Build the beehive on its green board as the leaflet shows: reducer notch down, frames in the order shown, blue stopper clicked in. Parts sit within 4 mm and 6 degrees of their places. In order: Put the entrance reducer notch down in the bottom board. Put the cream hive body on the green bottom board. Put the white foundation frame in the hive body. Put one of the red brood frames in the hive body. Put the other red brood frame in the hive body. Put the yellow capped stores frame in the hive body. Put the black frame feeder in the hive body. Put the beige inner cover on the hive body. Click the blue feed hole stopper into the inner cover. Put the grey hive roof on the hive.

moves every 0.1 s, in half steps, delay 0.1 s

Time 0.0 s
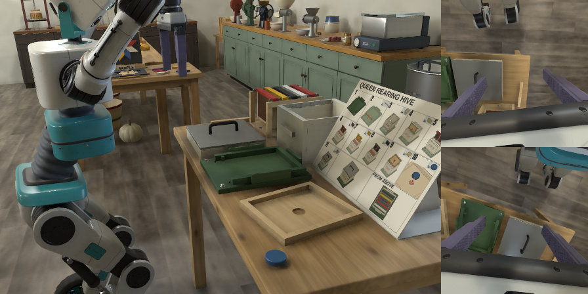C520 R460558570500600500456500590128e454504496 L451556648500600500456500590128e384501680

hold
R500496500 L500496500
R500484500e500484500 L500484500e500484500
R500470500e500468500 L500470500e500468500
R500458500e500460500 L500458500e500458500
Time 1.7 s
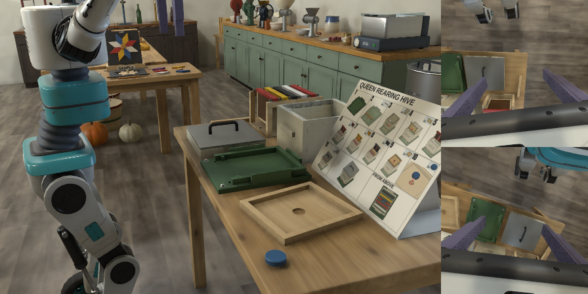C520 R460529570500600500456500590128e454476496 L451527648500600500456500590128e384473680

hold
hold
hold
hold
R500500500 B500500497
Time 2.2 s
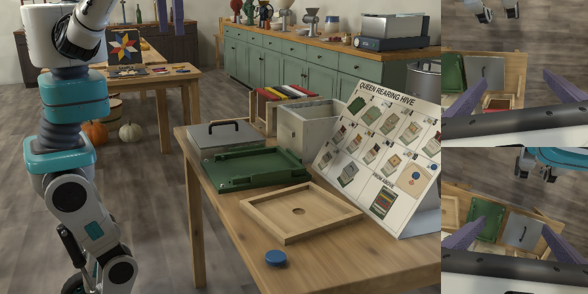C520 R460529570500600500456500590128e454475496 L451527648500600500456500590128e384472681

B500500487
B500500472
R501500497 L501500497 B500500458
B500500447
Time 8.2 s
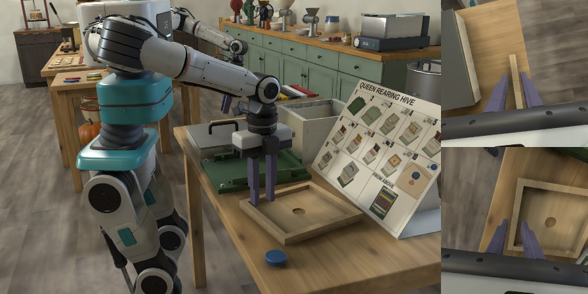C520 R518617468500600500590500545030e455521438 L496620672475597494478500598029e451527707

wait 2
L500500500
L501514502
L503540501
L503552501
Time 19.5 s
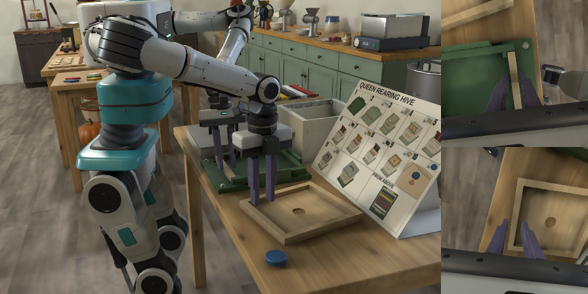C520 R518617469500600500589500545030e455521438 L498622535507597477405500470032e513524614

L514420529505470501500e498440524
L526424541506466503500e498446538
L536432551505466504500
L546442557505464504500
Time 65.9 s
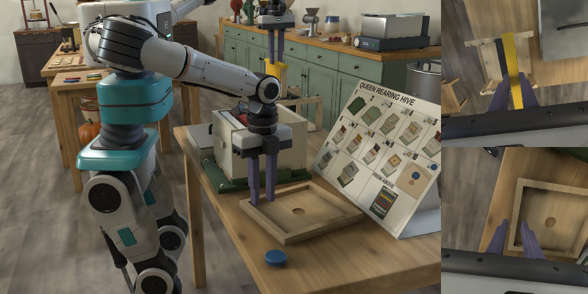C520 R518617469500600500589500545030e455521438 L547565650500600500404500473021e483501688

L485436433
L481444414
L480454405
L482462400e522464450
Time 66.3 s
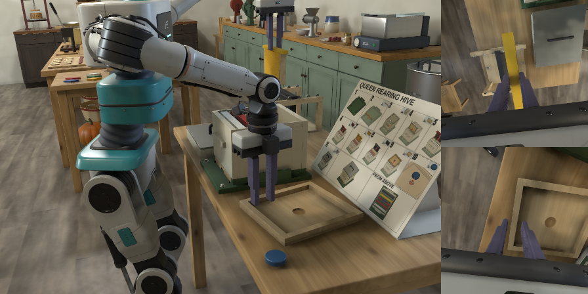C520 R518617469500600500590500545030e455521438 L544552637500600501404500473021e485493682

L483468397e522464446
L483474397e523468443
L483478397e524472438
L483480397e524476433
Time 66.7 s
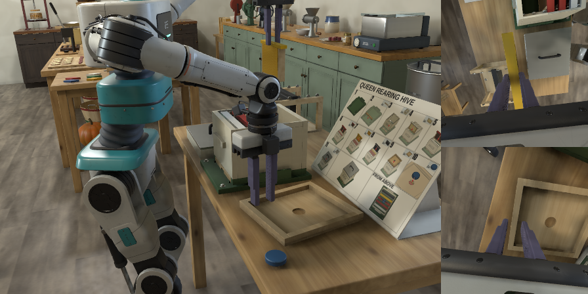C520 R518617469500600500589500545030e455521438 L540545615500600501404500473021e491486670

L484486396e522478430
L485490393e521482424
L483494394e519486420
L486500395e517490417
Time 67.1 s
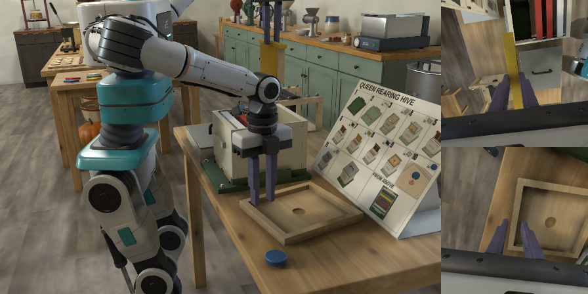C520 R518617469500600500589500545030e455521438 L537542595500600501404500473021e496481654

L486506395
L486514395
L486522400
L487534408
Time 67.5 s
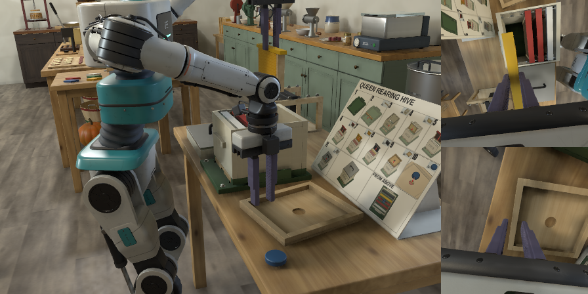C520 R518617469500600500589500545030e455521438 L533544568500600501404500473021e500480635

L490544423
L494546448
L499542473
L500524491
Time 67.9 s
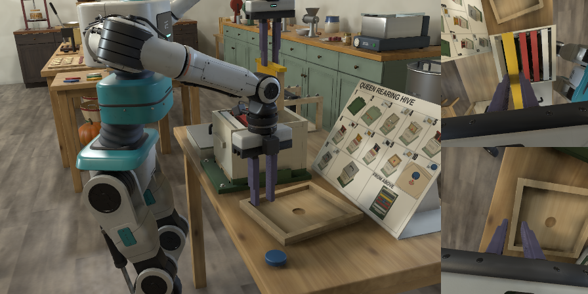C520 R518617468500600500589500545030e455521438 L531553551500600501404500473021e502485620

hold
hold
hold
hold
L498522501e502502499
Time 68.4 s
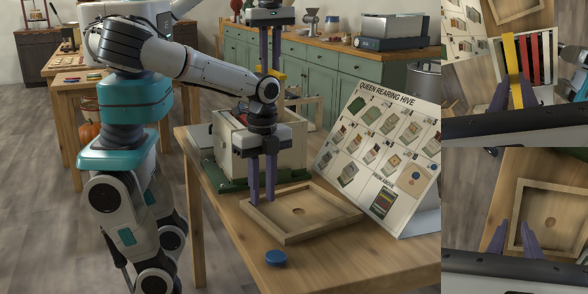C520 R518617468500600500589500545030e455521438 L531557550500600501404500473021e503486619

L498550501e507512501
L498566501e513522499
L498570501e515526498
L498572501501498502500e514528497
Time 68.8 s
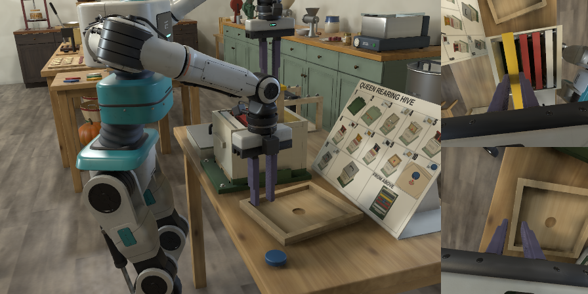C520 R518617468500600500590500545030e455521438 L531566550500600501404500473021e504489619

L498570501
L500560500500500500500
L500546500
L498524501
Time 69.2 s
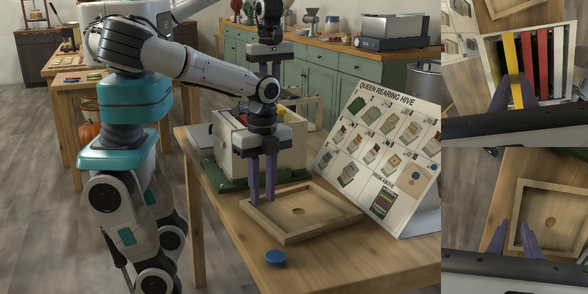C520 R518617468500600500590500545030e455521438 L531582550500600501404500472021e507495619

hold
hold
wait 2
L501508497
L501518497
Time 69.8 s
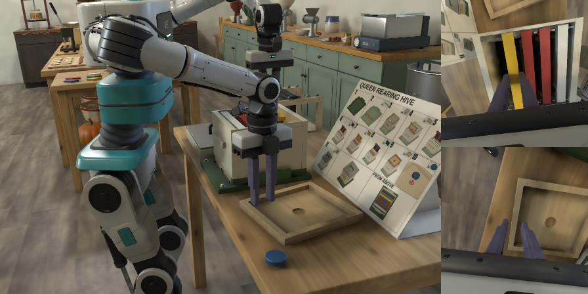C520 R518617468500600500589500545030e455521438 L531585551500600501404500472021e508497618

L500524500
L500520500
L498510501
L500502500
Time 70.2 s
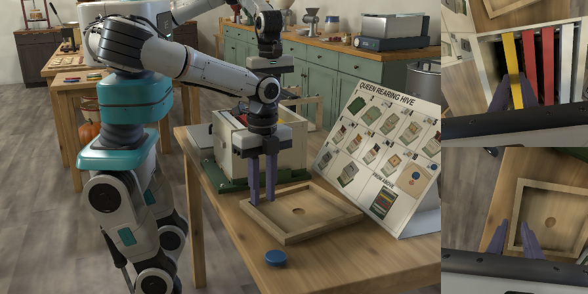C520 R518617469500600500589500545030e455521438 L531590550500600501404500472021e509500617

hold
hold
L500500500500500500510
L500500500500500500505
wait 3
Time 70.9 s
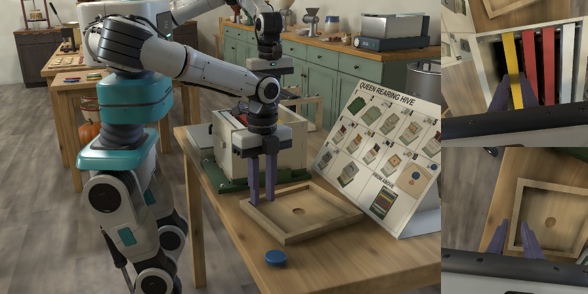C520 R518617469500600500589500545030e455521438 L531590550500600501404500472021e509500618

hold
L501496502
L500472504
L502444508
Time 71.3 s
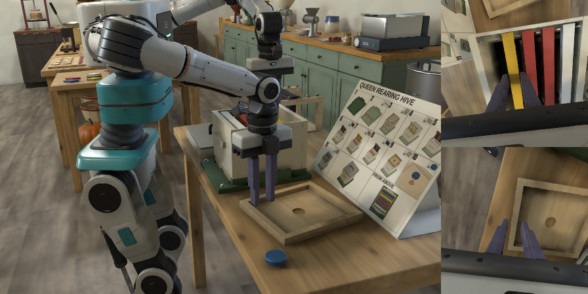C520 R518617468500600500589500545030e455521438 L531590550500600501404500472026e509500618

L507434524
L513438543
L519452570
L523468588e490476575
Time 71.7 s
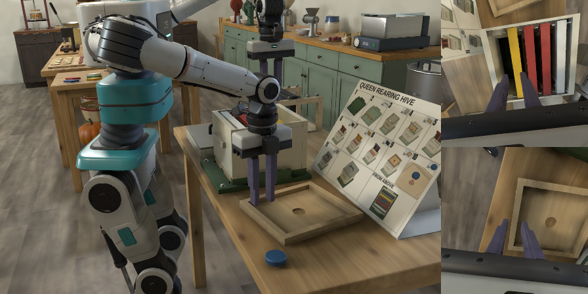C520 R518617468500600500589500545030e455521438 L532579554500600500404500472026e507493624

L524484599
L524496603
L525506605
L526512607
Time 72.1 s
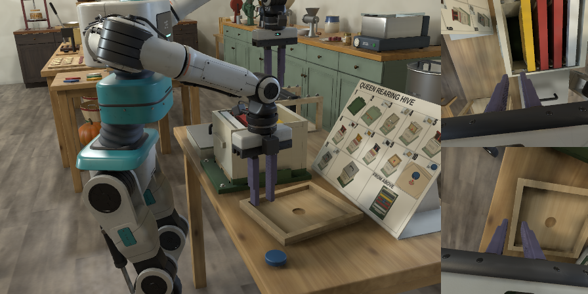C520 R518617468500600500589500545030e455521438 L537573574500600500404500472026e505490642

L524516606
L523518604e478512570
L523520604e476512567
L525518605e477520564
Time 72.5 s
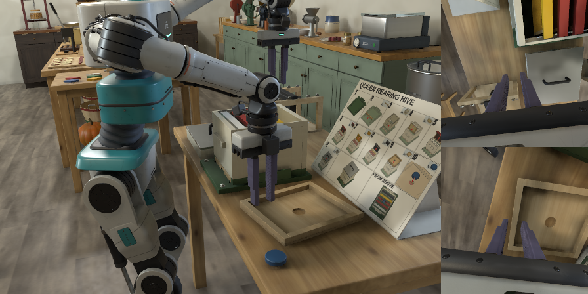C520 R518617469500600500589500545030e455521438 L543576600500600500404500472026e501494660

L525520605e477522557
L525522605e475522553
L524520603e475522549
L524522603500500500500e475524544
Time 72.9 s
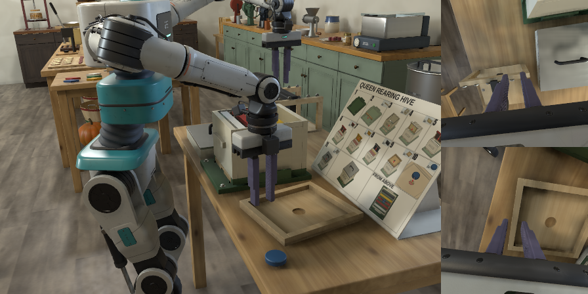C520 R518617469500600500589500545030e455521438 L549581623500600500404500472026e496498674

L526522602e478534542
L525520601e481538539
L521514582
L515510558
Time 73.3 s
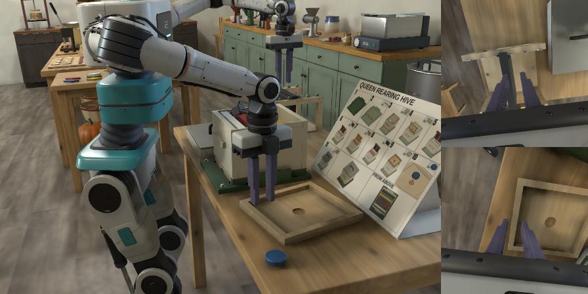C520 R518617469500600500589500545030e455521438 L554585646500600499404499473026e491505683

L508504530
L503502510
L501500502
hold
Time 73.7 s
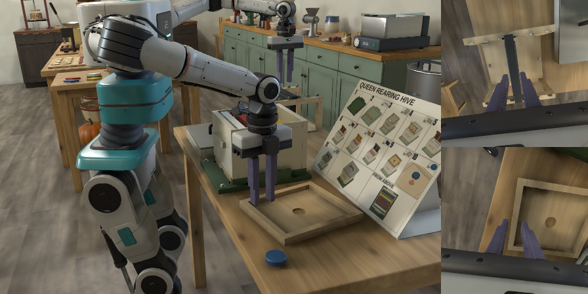C520 R518617468500600500590500545030e455521438 L556587654500600500404500472026e489507685

L500504500
L500522500
L500542500
L500544500
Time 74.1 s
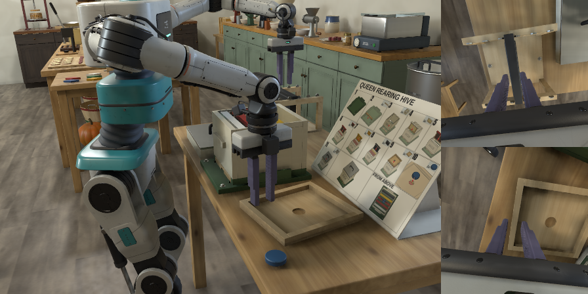C520 R518617468500600500589500545030e455521438 L557590654500600500404500472026e490508685

L501534497
L499518498
L500506500
hold
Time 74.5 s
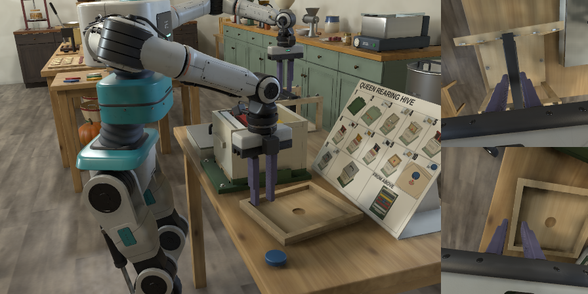C520 R518617469500600500589500545030e455521438 L557596654500600500404500472026e491511685

L500500500500500500473
hold
hold
hold
hold
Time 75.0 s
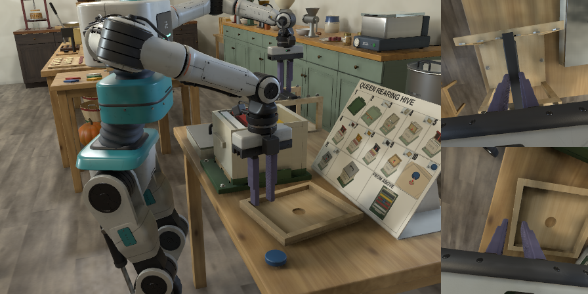C520 R518617469500600500589500545030e455521438 L557596654500600500404500472021e491511685

hold
L500470500
L500440500
L502418499
L500410500e491464496
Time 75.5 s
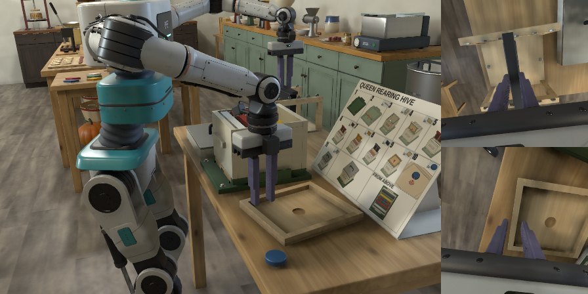C520 R518617469500600500589500545030e455521438 L557590654500600500404500472021e490509685

L500404500e492462493
L500406500e492466491
L499408494e497466486
L497408486
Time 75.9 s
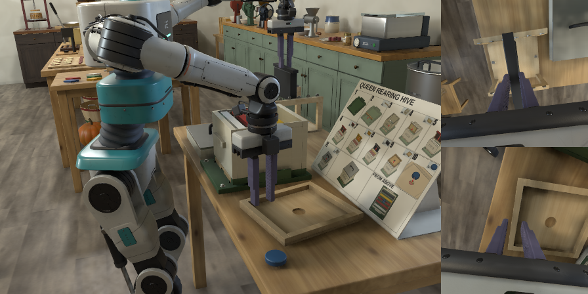C520 R518617468500600500589500545030e455521438 L557570654500600500404500472021e488501684

L496412468
L491420448
L487434429
L485448414
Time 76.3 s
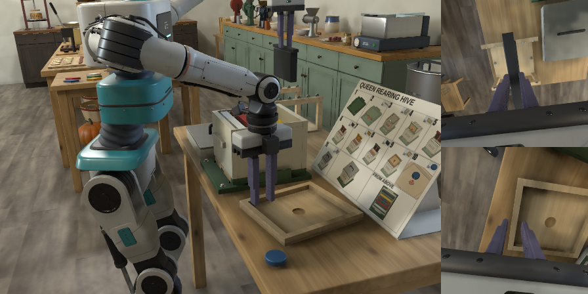C520 R518617469500600500590500545030e455521438 L555550647500600500404500472021e488494679

L485466405e515468457
L483480401
L484492399
L484500396
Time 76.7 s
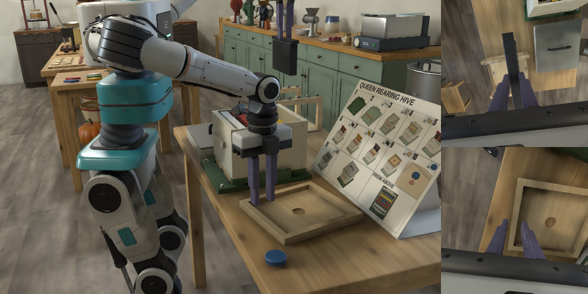C520 R518617468500600500589500545030e455521438 L552542627500600501404500472021e492487670

L485506398
L484510399e518486443
L484514399
L484514399
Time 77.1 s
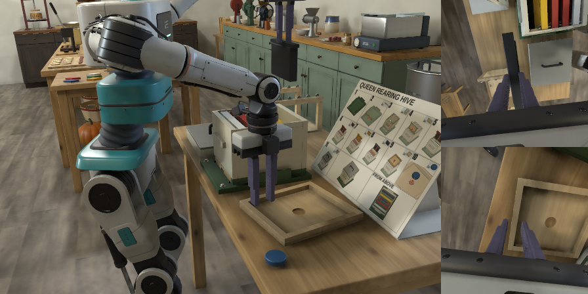C520 R518617469500600500589500545030e455521438 L548543604500600500404500472021e497484658

L485518401
L485522401
L485524401
L485524401e509504423
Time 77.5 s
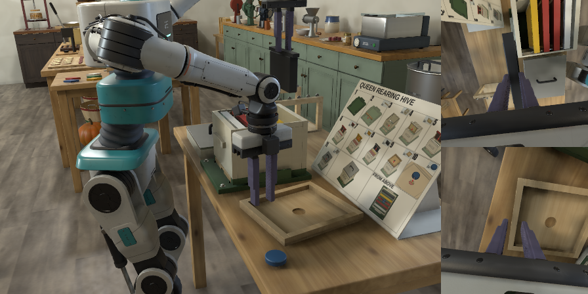C520 R518617469500600500589500545030e455521438 L545547582500600500404500472021e501484643

L485526401499500498500
L486526407
L489522424
L492516445
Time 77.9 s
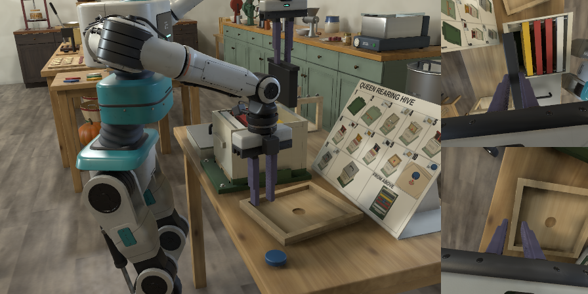C520 R518617468500600500589500545030e455521438 L541553560500600501404500472021e503487625

L496508472
hold
hold
hold
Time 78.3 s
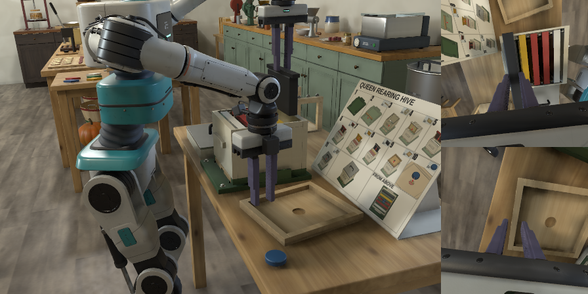C520 R518617468500600500589500545030e455521438 L540556553500600500404500472021e503488618

L499524498
L499552498
L500568500
L500572500
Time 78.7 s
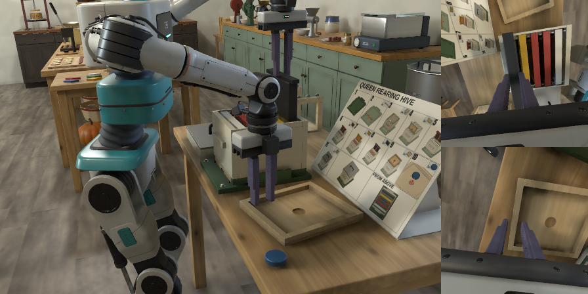C520 R518617468500600500589500545030e455521438 L540561553500600500404500472021e505490619

L500574500
L500572500e511524499
L500562500
L498548501
